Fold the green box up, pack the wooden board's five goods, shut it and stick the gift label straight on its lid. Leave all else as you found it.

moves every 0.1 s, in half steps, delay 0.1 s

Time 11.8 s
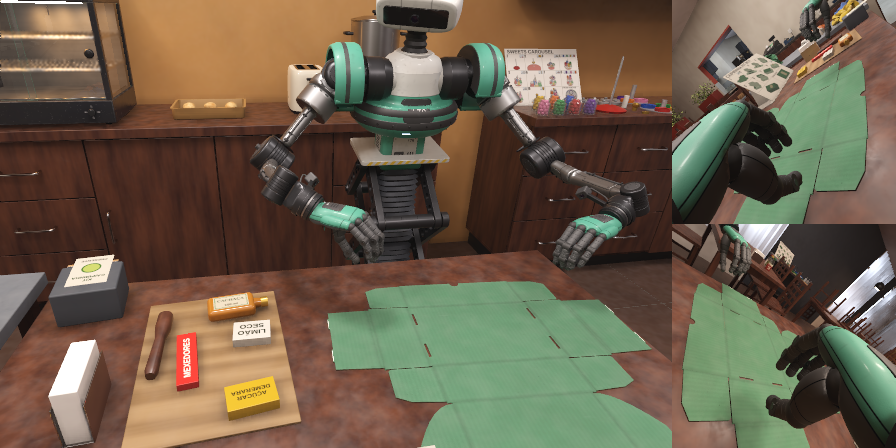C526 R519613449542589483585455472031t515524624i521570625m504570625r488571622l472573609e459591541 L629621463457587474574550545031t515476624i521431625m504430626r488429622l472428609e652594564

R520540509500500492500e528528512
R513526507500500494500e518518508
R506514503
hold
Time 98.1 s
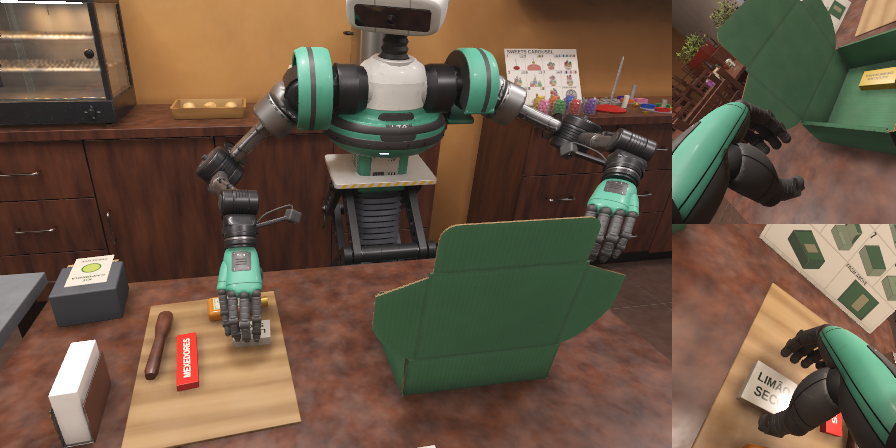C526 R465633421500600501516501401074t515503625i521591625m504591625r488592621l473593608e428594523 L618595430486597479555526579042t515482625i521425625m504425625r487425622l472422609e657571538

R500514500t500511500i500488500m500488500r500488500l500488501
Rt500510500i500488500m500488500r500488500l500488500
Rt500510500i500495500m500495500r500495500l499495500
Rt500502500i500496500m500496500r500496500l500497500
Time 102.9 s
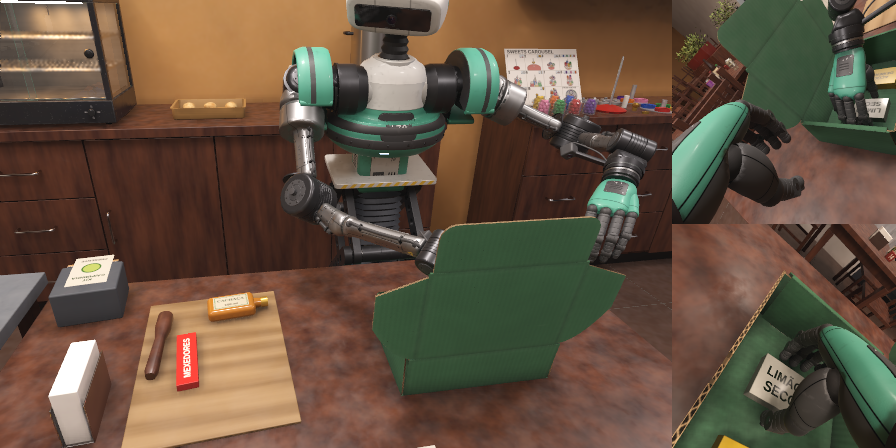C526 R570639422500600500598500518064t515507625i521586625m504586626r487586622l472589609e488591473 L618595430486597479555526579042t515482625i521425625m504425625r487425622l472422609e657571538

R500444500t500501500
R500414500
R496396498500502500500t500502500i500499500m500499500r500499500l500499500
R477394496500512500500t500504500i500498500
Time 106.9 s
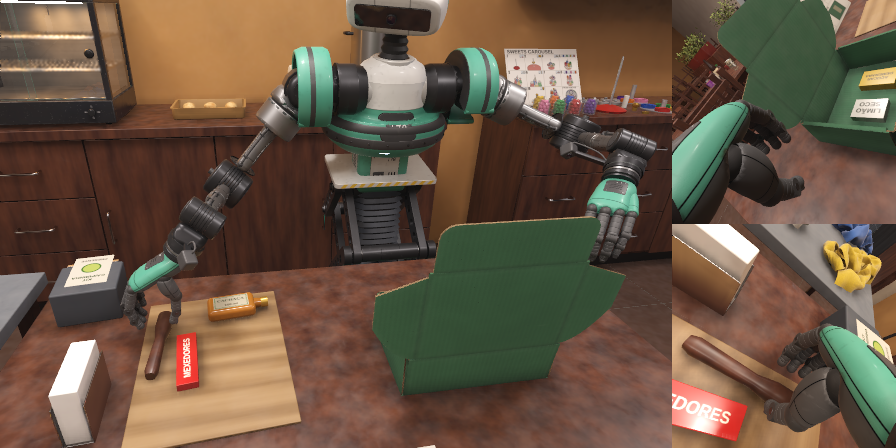C526 R420632420500600500402500480043t515518624i521576625m504576625r487576622l473578609e436598510 L618595430486597479555526579042t515482625i521425625m504425625r487425622l472422609e657571538

R501522499t500512500i500489500m500489500r500488500l500490500
Rt500512500i500489500m500488500r500488500l500489500
Rt500510500i500489500m500489500r500494500l500489500
Rt500503499i499500500m500499499r500496500l500496500
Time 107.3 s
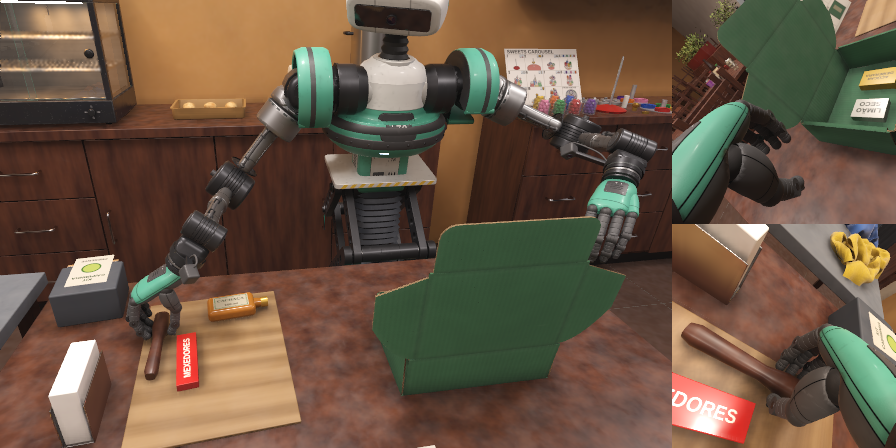C526 R419639420500600500402500480025t515527624i521567625m504567626r487567622l473569609e437599511 L618595430486597479555526579042t515482625i521425625m504425625r487425622l472422609e657571538

Rt500510497i500498499m500500499r500498500
Rt501516495i500496498m500499498
R500486500t501515495i500494498m500497498r501497499
R499460501t500515495i500490497m500494498r501496499l500498500
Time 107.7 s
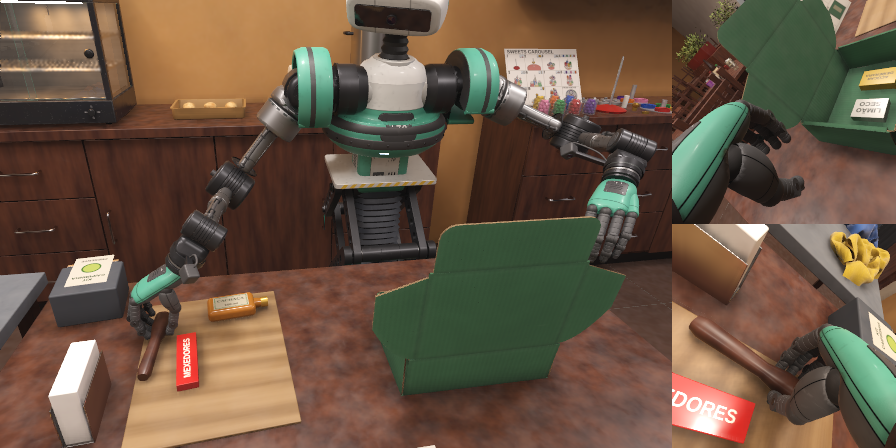C526 R419639420500600500402500480022t516529624i521567625m504566625r487565622l473565610e437599511 L618595430486597479555526579042t515482625i521425625m504425625r487425622l472422609e657571538

R500438500t500514496
R501430501t499514496
R500446500
R500472500
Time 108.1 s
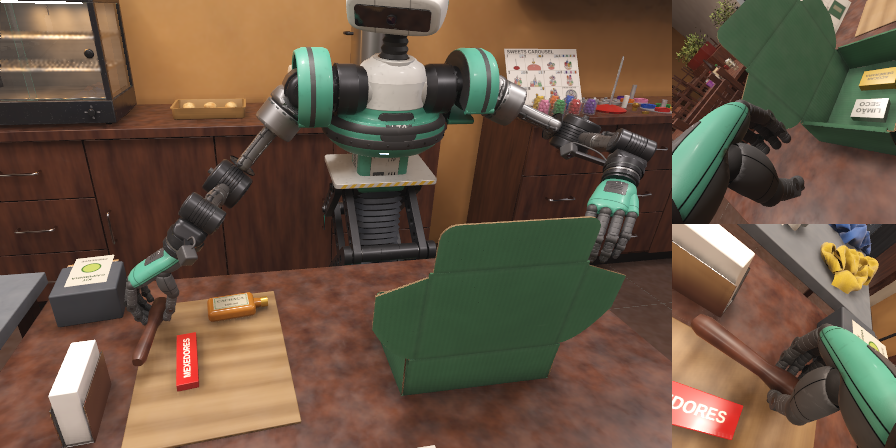C526 R419628420500600500402500480021t516529624i521566625m504565625r488563622l473563609e435597509 L618595430486597479555526579042t515482625i521425625m504425625r487425622l472422609e657571538

R500494500
hold
hold
R550490500497484503500
R599482497494468505500e504506510
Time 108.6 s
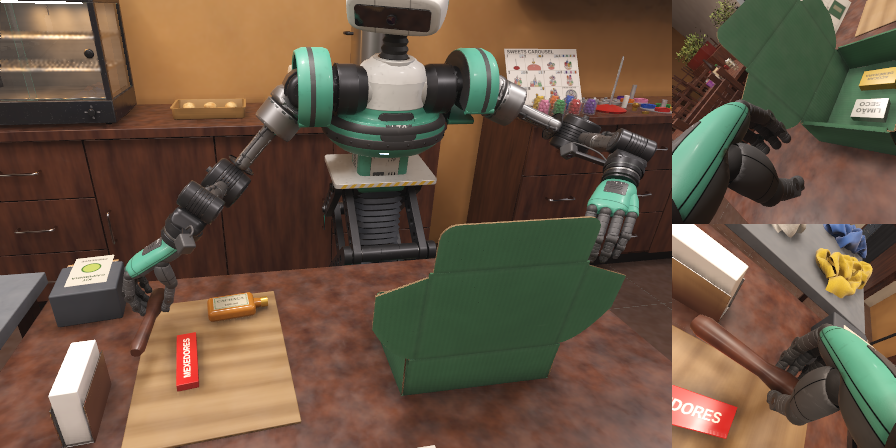C526 R419625420500600500402500480021t516529624i521566625m504565625r488563622l473563609e435596508 L618595430486597479555526579042t515482625i521425625m504425625r487425622l472422609e657571538

R629478497496460507500e507506504
R629478497496460507500e509506495
R629480497494460505500e514508489
R626480497494460505500e517508484
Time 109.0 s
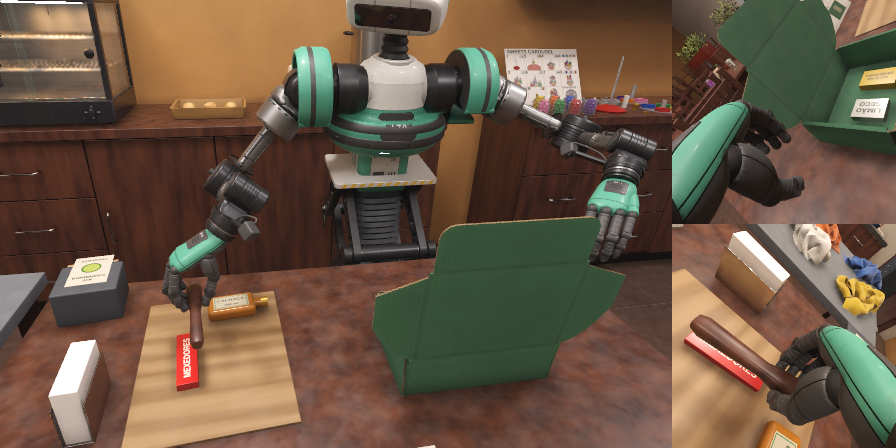C526 R439622420496600497408495460021t516529624i521566625m504565625r488563622l473563609e436598509 L618595430486597479555526579042t515482625i521425625m504425625r487425622l472422609e657571538

R627478495496460504500e522508477
R626480497496460504500e526508470
R626480497494460505500
R626480497494460505500t498515495i500492498m500496499r500497499
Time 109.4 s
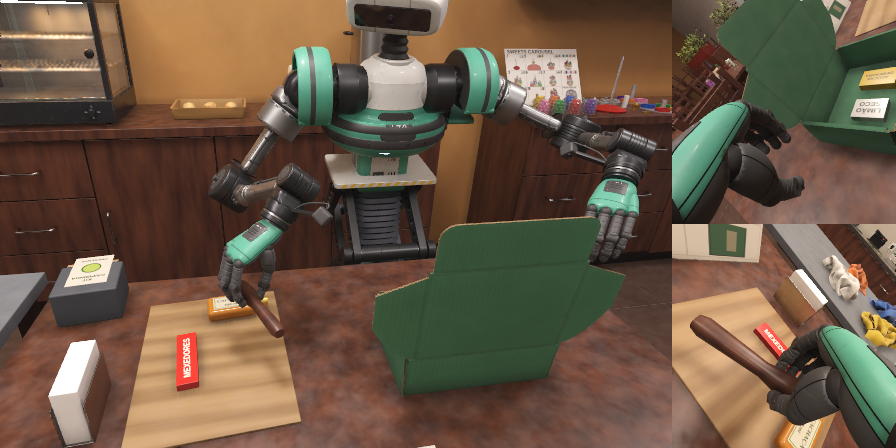C526 R464617419494599492423490437021t516529624i521566625m504565625r488563622l473563609e440599504 L618595430486597479555525579042t515482625i521425625m504425625r487425622l472422609e657571538

R627480495494460505500
R626480497496460504500
R625482492496460504500
R625484490494460503500e549500459
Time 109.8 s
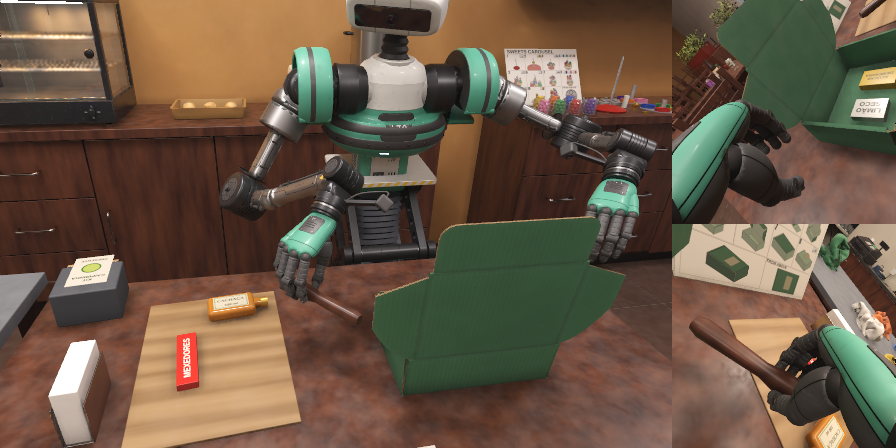C526 R494613418492599485448483416021t516529624i521566625m504565625r487563622l473563610e449601497 L618595430486597479555525579042t515482625i521425625m504425625r487425622l472422609e657571538

R625490484491460503500e548498460
R624494480493460501500e549498465
R622498475492460500500e552498468
R621498474492458500500
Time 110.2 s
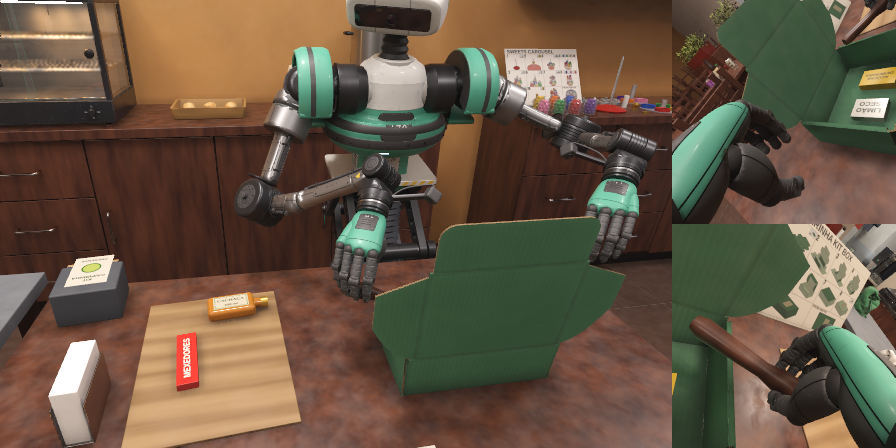C526 R516611416493598480470478407021t515529624i521566625m504565625r487563622l473563610e460601488 L618595430486597479555525579042t515482625i521425625m504425625r487425622l472422609e657571538

R621500474492458500500
R620502472492460497500
R615512471492462497500
R600528472493466498500
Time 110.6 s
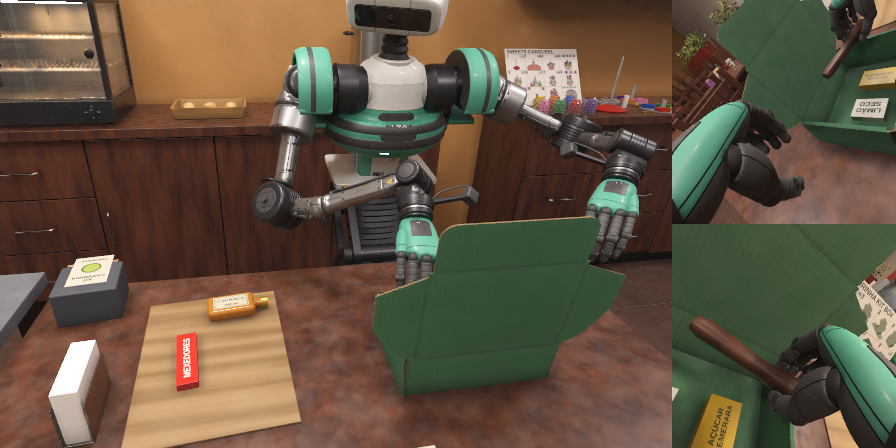C526 R542610410499596473499473404021t515529624i521566625m504565625r487563622l473563610e472600482 L618595430486597479555525579042t515482625i521425625m504425625r487425622l472422609e657571538

R564558478496478498500e521498496
R527584482e504508510
R505598485499498499500e498514518
R499598487e499516520
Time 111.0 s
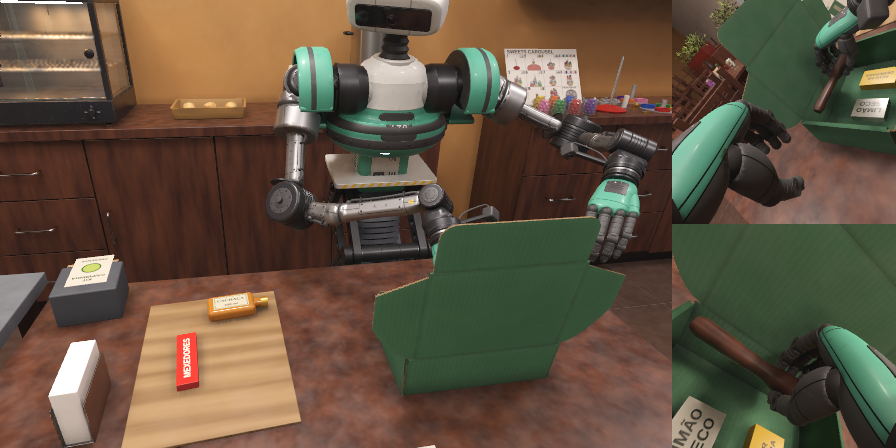C526 R560621405505595470518470406021t515529624i521566625m504565625r487563622l473563610e478599481 L618595430486597479555526579042t515482625i521425625m504425625r487425622l472422609e657571538

R496580493
R496560498t499512497i499494498m500497499
R497532500t499504499i500498500m500499500r500499500
Rt500499500i500501500m500501500r500501500l500501500
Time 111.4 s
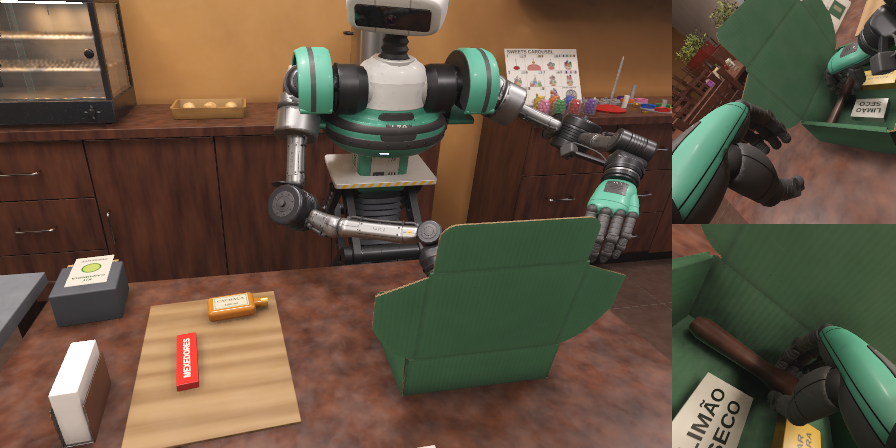C526 R560637403505595470518469407022t515529624i521566625m504565625r487563622l473563610e478602484 L618596430486597479555526579042t515482625i521425625m504425625r487425622l472422609e657571538

Rm500501500r500502500l500502500
Rt500497500i500501500m500502500r500502500l500503500
Rt500496500i500502500m500502500r500502500l500503500
Rt500495501i500503500m500503500r500503500l500503500
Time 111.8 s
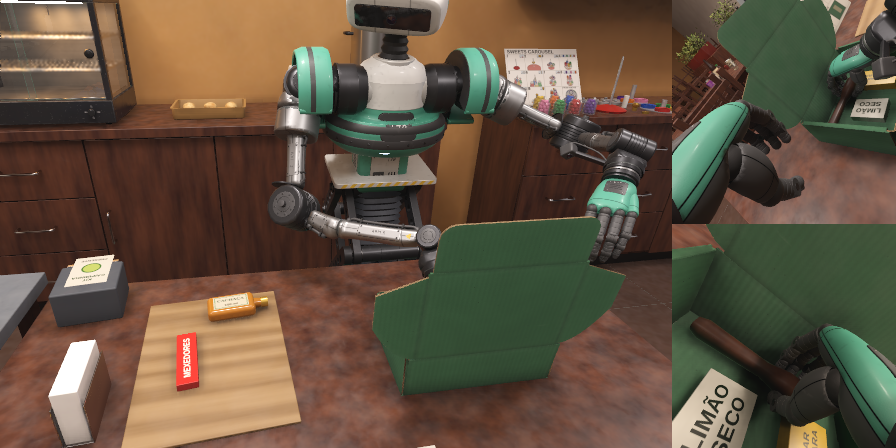C526 R560638403505595469518469407024t515529624i521568625m504567625r487565622l473565610e479602484 L618595430486597479555526579042t515482625i521425625m504425625r487425622l472422609e657571538

Rt500494501
hold
Rt500493501
Rt500492501
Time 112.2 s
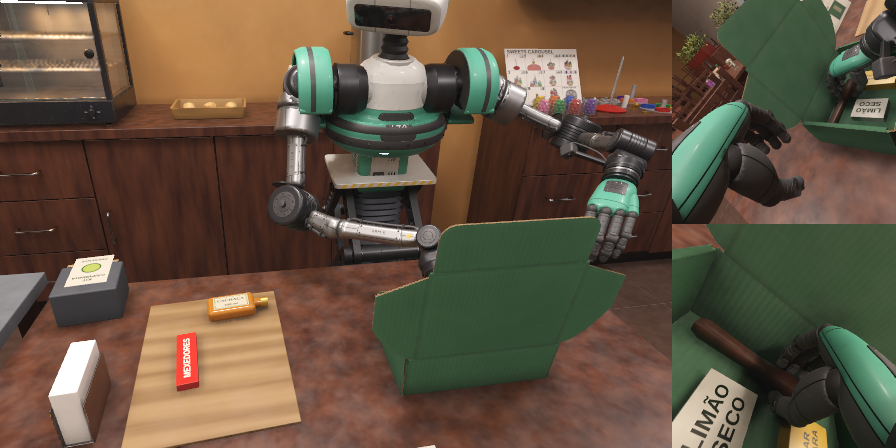C526 R560638403505595469518469407027t515528623i521571625m504569625r487568622l473568610e479602484 L618595430486597479555526579042t515482625i521425625m504425625r487425622l472422609e657571538

Rt500491501
R497500500t500488501i500502500m500505499r500504500l500504500
R499478501t500485501i500503500m500507499r500507499l500509500
R497450503t500485501m501508499
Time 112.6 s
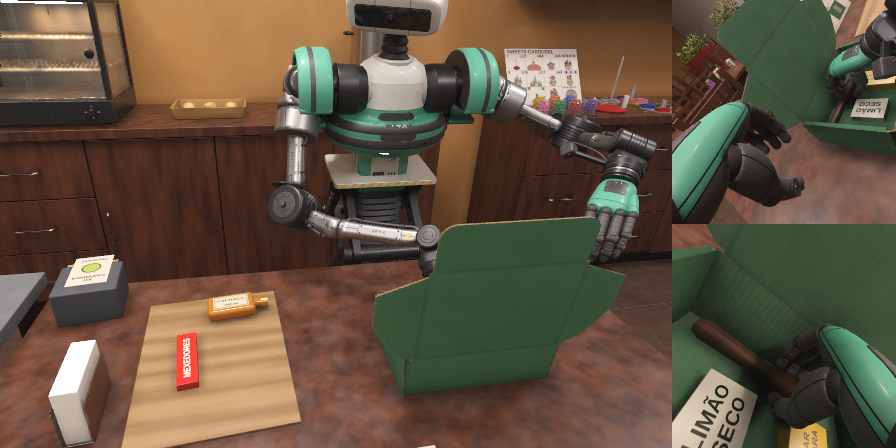C526 R560638403505595469518469407030t515526623i521571625m504569625r487569622l473569610e479602484 L618595430486597479555526579042t515482625i521425625m504425625r487425622l472422609e657571538

R497416506t500495500m501506500
R494398511t500503500i500501500e488482478
R481394515501494501500t500506500m500499501
R460406516503484503500t500503500i500503500m499500501r500502500l500503500
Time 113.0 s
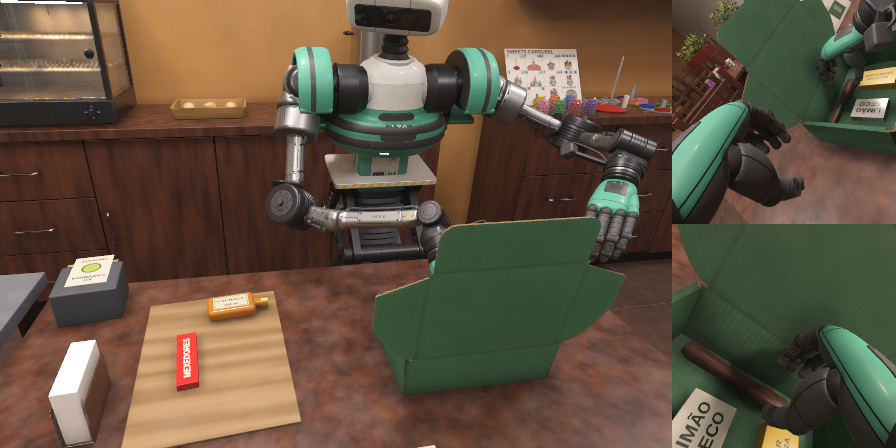C526 R560623405505595469518469407047t515514624i521574625m505578624r487575621l473577610e477600482 L618595430486597479555526579042t515482625i521425625m504425625r487425622l472422609e657571538

R420442512504470507500
R386476511504456510500t500497500i500504500m500502500r500504500l500504500
R367496510505450511500e344454526
R365498511505448511500t500497500i500503500m500503500r500503500l500503500e346432532
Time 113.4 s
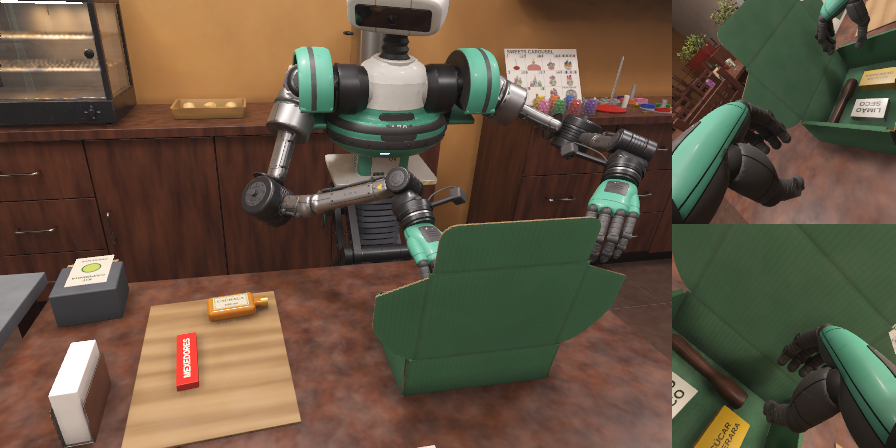C526 R545611407507596472537472411046t515517624i521577625m504578625r487578621l473580610e461596481 L618596430486597479555526579042t515482625i521425625m504425625r487425622l472422609e657571538

R368498512505446511500t500497500r500502500
R370500510505446511500t500497500i500503500m500503500r500503500l500503500
R368504506504448510500
R366508500501450510500
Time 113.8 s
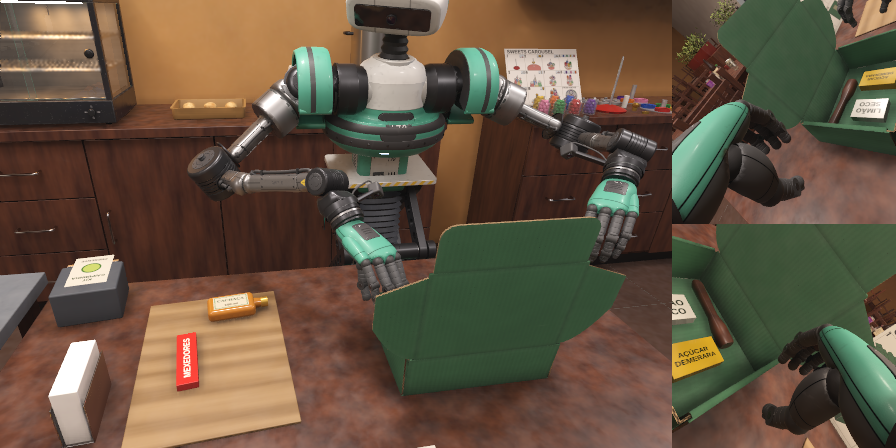C526 R519611410507597478569479430053t515513624i521580625m504581625r487581621l473583610e432581489 L618595430486597479555526579042t515482625i521425625m504425625r487425622l472422609e657571538

R366512495498450510500
R367516490495450510500
R369518489495450510500
R369522489495450510500
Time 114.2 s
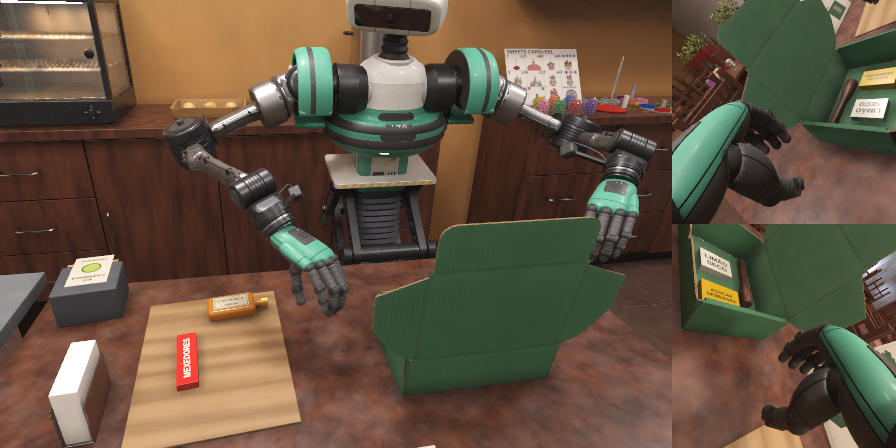C526 R492613409507598479590485459055t515512624i521582625m504582625r487582621l473585610e419567496 L618595430486597479555526579042t515482625i521425625m504425625r487425622l472422609e657571538

R369522489494450511500
R369524489494452511500
R367522490495452513500
R367524490495450513500
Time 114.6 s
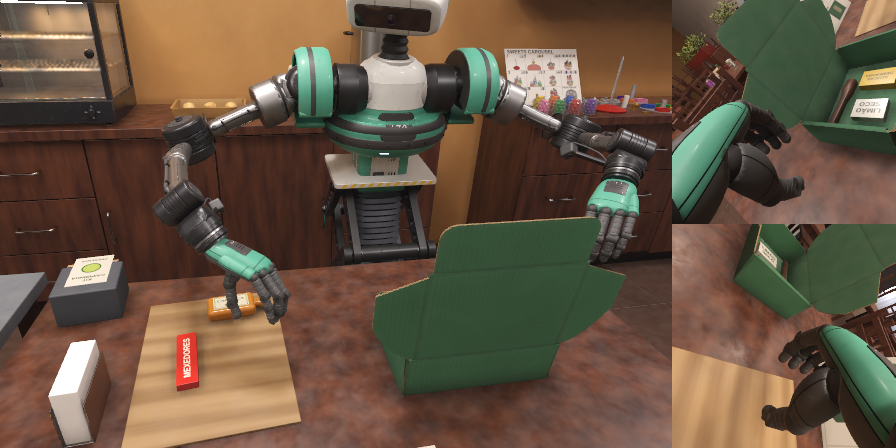C526 R469617407508597478599490489055t515512624i521582625m504582625r487583621l473585610e419567496 L618595430486597479555526579042t515482625i521425625m504425625r487425622l472422609e657571538

R367524490495450513500
R383522492497456511500
R428514496498472507500
hold
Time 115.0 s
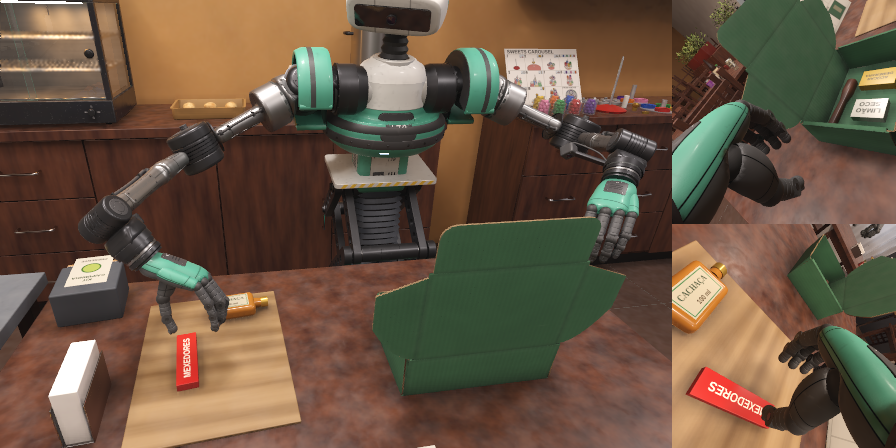C526 R439622405508597477596498527055t515512624i521582625m504582625r487583621l473585610e426569486 L618595430486597479555526579042t515482625i521425625m504425625r487425622l472422609e657571538

R496500501
hold
hold
hold
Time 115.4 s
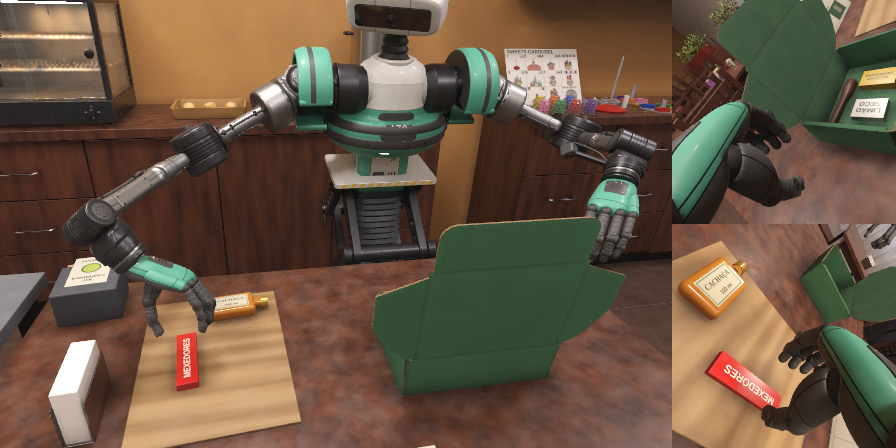C526 R436623404508597477595500532055t515512624i521582625m504582625r487583621l473585610e428568484 L618595430486597479555526579042t515482625i521425625m504425625r487425622l472422609e657571538

R499502501
R499502501
hold
hold
R503534503
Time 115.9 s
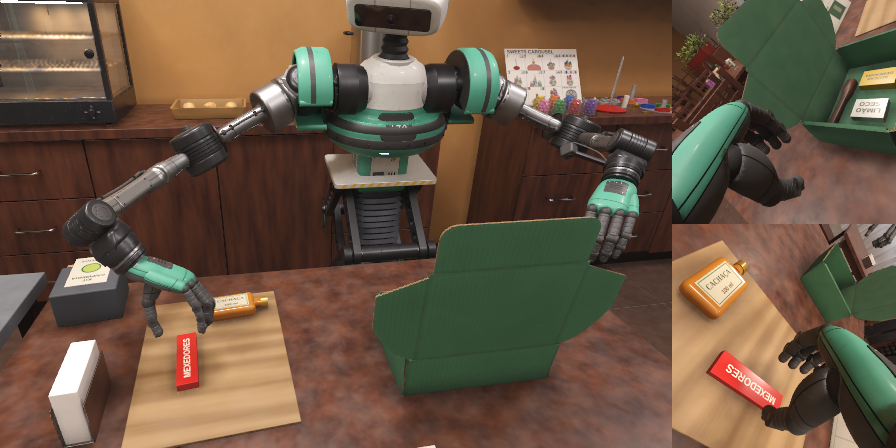C526 R436623405508597477595500532055t515512624i521582625m504582625r487583621l473585610e428568484 L618595430486597479555526579042t515482625i521425625m504425625r487425622l472422609e657571538

R504566507
R504576507
R501560501t500504500i500497500m500497500r500497500l500499500
R501536499t500509500i500492500m500492500r500492500l500493500
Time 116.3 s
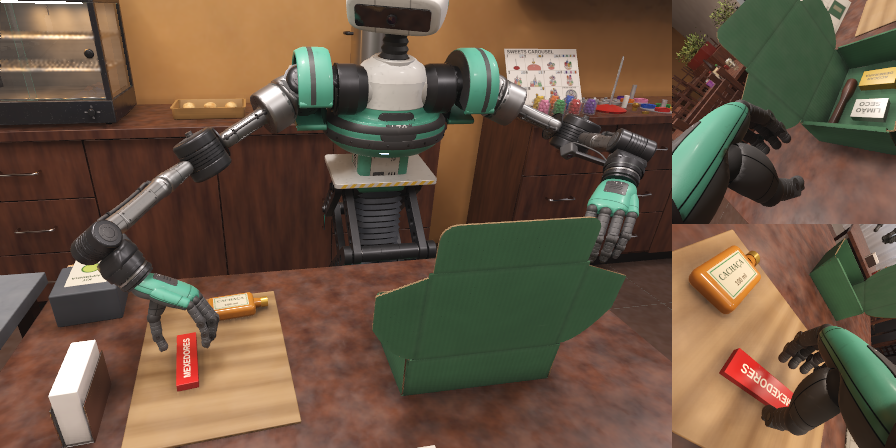C526 R436633406508597477595500532055t515512624i521582625m504582625r487583621l473585610e430572484 L618595430486597479555526579042t515482625i521425625m504425625r487425622l472422609e657571538

Rt500513500i500488500m500488500r500488500l500490500
Rt500511500i500488500m500488500r500488500l499490500
Rt500501500i500499500m500499500r500494500l499493500
R499500501t500506498i499498499m500500499r500496500l500494500
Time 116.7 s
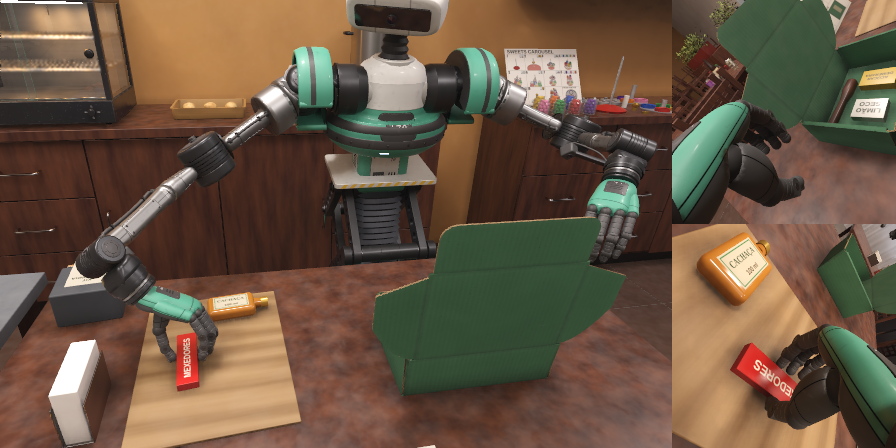C526 R437638405508597477595500532033t515523624i521571625m504571625r487571621l473575610e432573482 L618595430486597479555526579042t515482625i521425625m504425625r487425622l472422609e657571538

Rt501514497i499495499m500499499
R500496500t501517496i499491498m500495499r500497500l500497500
R500472500t501514497i500490498
R500448500i500489498m500493499l500498500
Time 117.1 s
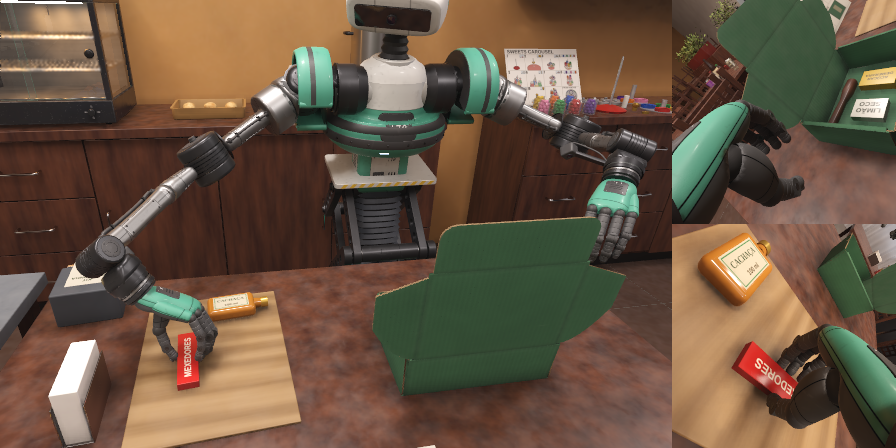C526 R437638406508597477595500532031t515526624i521572625m504572625r487567621l473569610e432573482 L618595430486597479555526579042t515482625i521425625m504425625r487425622l472422609e657571538

R500432500t501513497m500493498r500499500e474474513
R501434501t501514497m500494498
R499458501
R500484500t501515496i500488497r500498500l500498500
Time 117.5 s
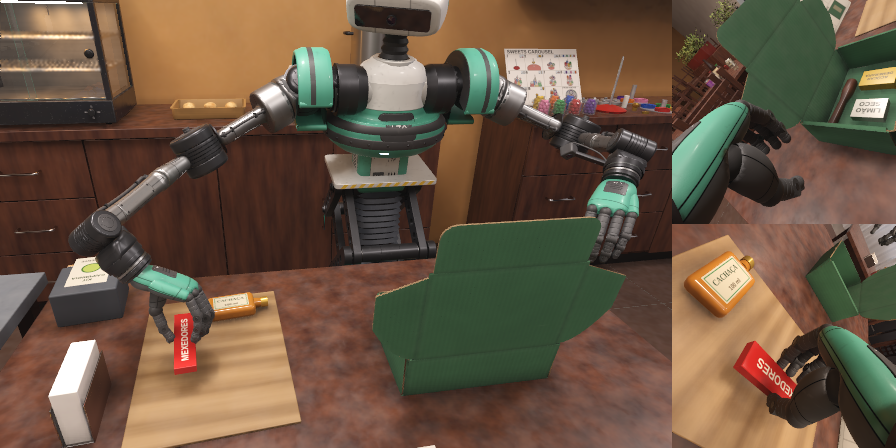C526 R437626406508597477595500532029t515526624i521571625m504568625r487565621l473567610e427569485 L618595430486597479555526579042t515482625i521425625m504425625r487425622l472422609e657571538

hold
hold
R548490504500502500500
R599480509
